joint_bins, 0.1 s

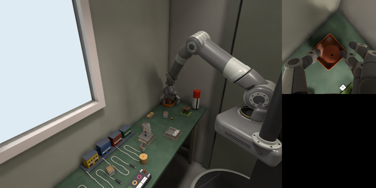R joints -19 52 -22 93 8 26 100, 730 -10 705, 29 -16 -94, -38 -92 4, 57, tips 0 -37 176, 30 66 178, 0 43 179, -30 66 178. Torso joints 646. Camera -240 778 1361, 80 -42 -42, -48 -87 -5

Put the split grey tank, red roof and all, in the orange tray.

128 128 128 128 128 128 128 85 128 128 128 128 128 128 128 129 128 128 128 128 128
